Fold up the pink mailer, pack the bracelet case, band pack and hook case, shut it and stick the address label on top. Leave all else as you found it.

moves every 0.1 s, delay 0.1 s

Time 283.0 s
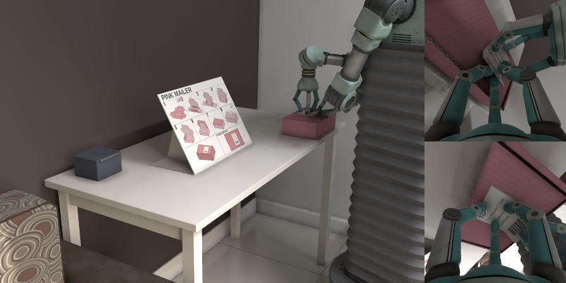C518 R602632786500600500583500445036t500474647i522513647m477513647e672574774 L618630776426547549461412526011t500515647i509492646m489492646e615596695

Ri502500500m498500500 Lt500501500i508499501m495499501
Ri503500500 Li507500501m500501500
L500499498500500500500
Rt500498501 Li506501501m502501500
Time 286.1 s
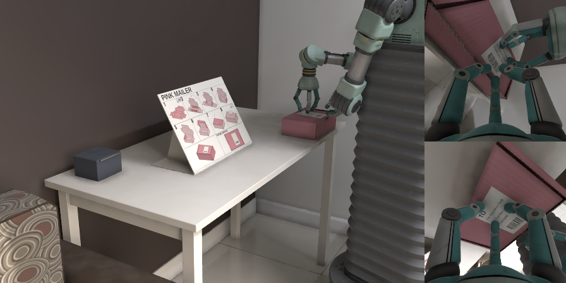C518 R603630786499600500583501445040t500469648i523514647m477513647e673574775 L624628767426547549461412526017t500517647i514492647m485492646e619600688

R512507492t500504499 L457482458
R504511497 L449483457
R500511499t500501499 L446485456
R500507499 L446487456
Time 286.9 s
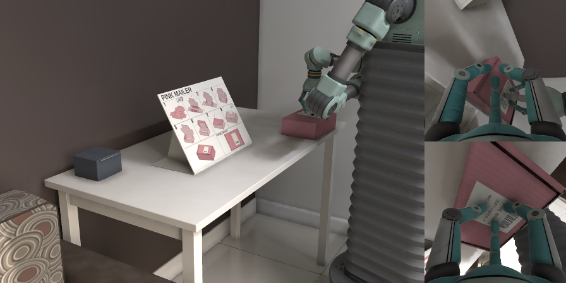C518 R608632783499600500582501443036t500474646i523513647m477513646e678578774 L593618740426547549461412526017t500517647i514492647m485492646e589594660

R517489490e512508500
R517499490t500501500
R511506494
R503510497
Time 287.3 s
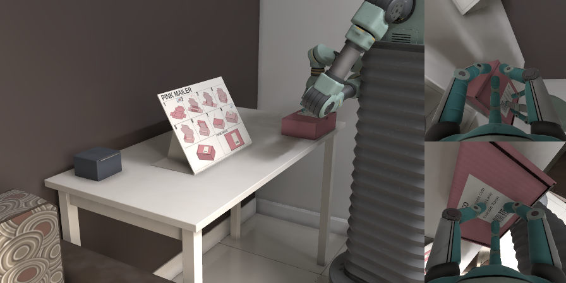C518 R612630780499600500582501443037t500473647i523513647m477513647e682580775 L592618739426547549461412526017t500517647i514492647m485492646e588593659

R501511499 L500499499
R500508499
R501504500t500499500
R502496499t500498501
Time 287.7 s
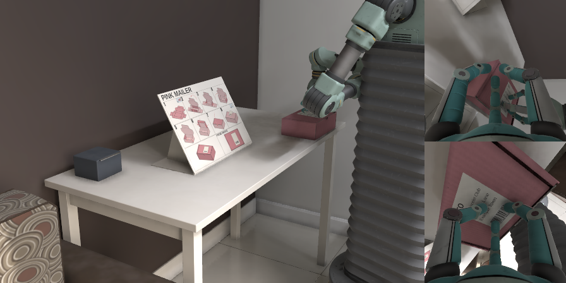C518 R612632780499600500582501443036t500475646i523513647m477514646e682581773 L592618739426547549461412526017t500517647i514492647m485492646e588593659

R503489498
R509487494t500498501
R515489490
R516499490t500501500
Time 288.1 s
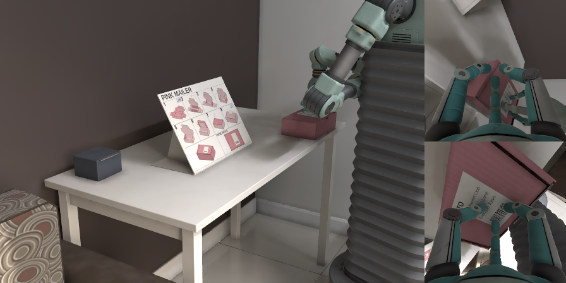C518 R613630779499600500582500443037t500473647i523513647m477513646e683581774 L592618739426547549461412526017t500517647i514492647m485492646e588593659

R511506494t500501500
R504510497
R501511500
R500508500
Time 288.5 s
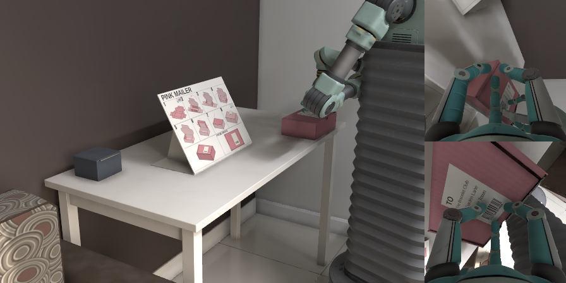C518 R617632777499600500582500443037t500474647i523513647m477513646e687583774 L592617739426547549461412526017t500517647i514492647m485492646e588593659

R501506499t500499500
hold
Rt500497501
Rt500497501
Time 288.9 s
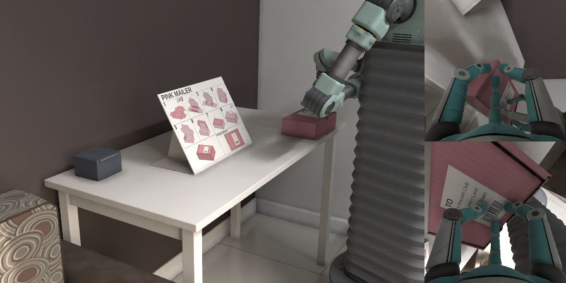C518 R616633777499600501582501443036t500475646i523513646m477513646e687583774 L592618739426547549461412526017t500517647i514492647m485492646e588593659

hold
Rt500496502
hold
Ri500500501
R502503499t500490502i504503501m495503501 L500498500t500504500i504498500m496498500
R503496499t500480501i513508500m486508500 L498493498t500513500i511494500m489494500
R504486501t500476501i516510500m483509500e499498504 L496488496t500520500i518490500m483490500
R507473505t500478500i515509500m488507500e501493511 L494483494t500519500i517490500m483490500
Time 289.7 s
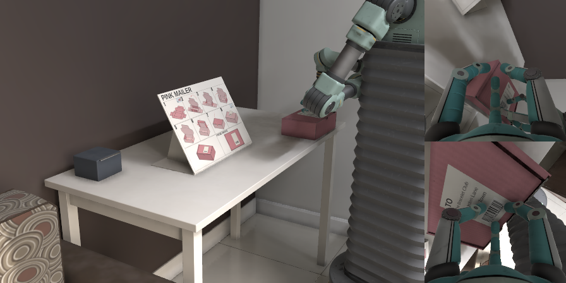C518 R617633777499600500582501443045t500470646i526515647m473516647e687583774 L592617739426547549461412526026t500522647i518490647m482490646e588593659

R511462508t500496500i504502500m497502500 L494481494
R518457515t500505500i499499500m502499500 L494480493
R524457522t500508500i497498500e517469542 L495481493
R531461531e525467546 L494481494
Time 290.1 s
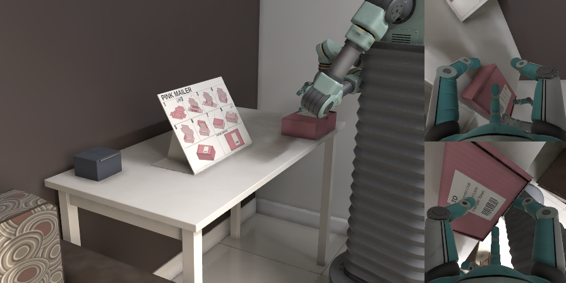C518 R619623779499600500582501443072t500454647i537522647m463521647e688580779 L589612737426547549461412526064t500540647i534480647m466480647e587592657

R535465537t500503500e531468543 L494481494
R539471542e535476533 L494481495
R539476543 L495482494
R529484532 L496487495
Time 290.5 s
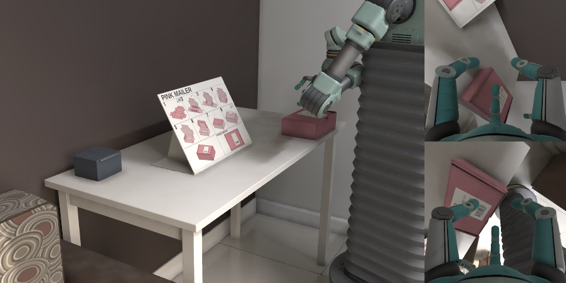C518 R630611791499600500582501443066t500459647i536521647m464521647e699570794 L587606735426547549461412526065t500540647i535480647m465480647e585591655

hold
hold
hold
hold
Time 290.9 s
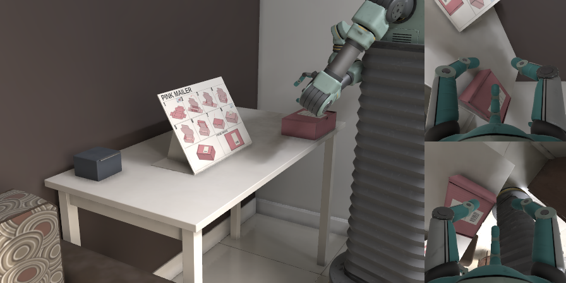C518 R638607799499600500582500443066t500460647i536521647m465521647e706566798 L586603734426547549461412526065t500540647i535480647m465480647e584590654

hold
hold
L502499500
L503499500
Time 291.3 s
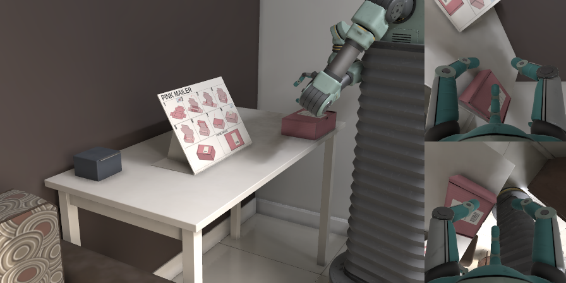C518 R637607799500600500582500443066t500460647i536521647m465521647e706566798 L586603734426547549461412526065t500540647i535480647m465480647e584590654

hold
hold
hold
hold
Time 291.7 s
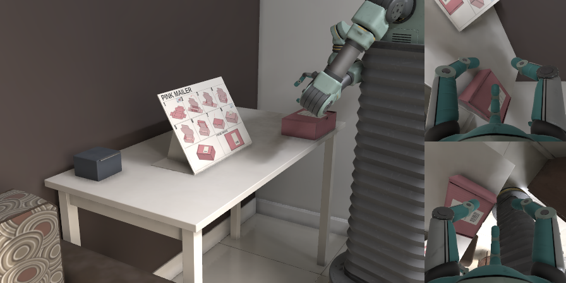C518 R637607799499600500582500443066t500460647i536521647m465521647e706566798 L586603734426547549461412526065t500540647i535480647m465480647e585591654

hold
hold
hold
hold
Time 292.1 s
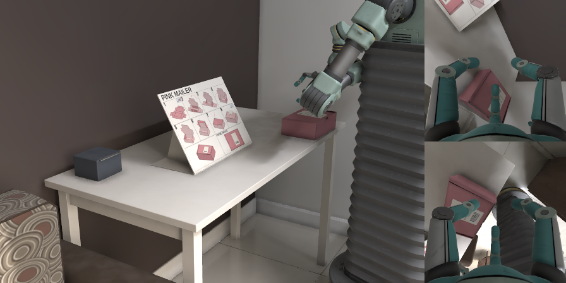C518 R637607799499600500582500443066t500460647i536521647m465521647e706566798 L586603734426547549461412526065t500540647i535480647m465480647e585591654

hold
hold
hold
hold
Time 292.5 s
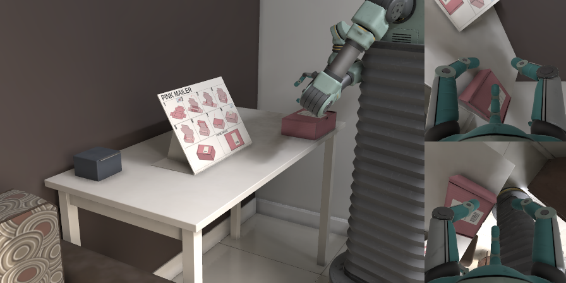C518 R637607799499600500582500443066t500460647i536521647m465521647e706566798 L586603734426547549461412526065t500540647i535480647m465480647e585591654

done
